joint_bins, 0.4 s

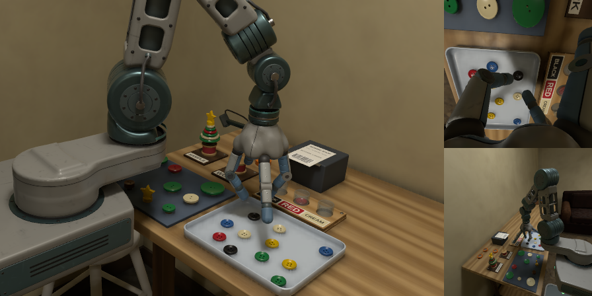R joints 1 32 2 143 1 34 5, 427 -168 67, 1 0 -100, 77 -64 1, 30, tips 0 -25 158, 124 0 138, 0 25 157, -124 0 138. Torso joints 569. Base. Camera -289 -740 560, 67 63 -40, 71 -70 6

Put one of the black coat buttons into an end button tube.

129 127 152 131 128 100 129 48 128 128 128 128 128 128 128 128 128 128 128 128 128 128 128 128
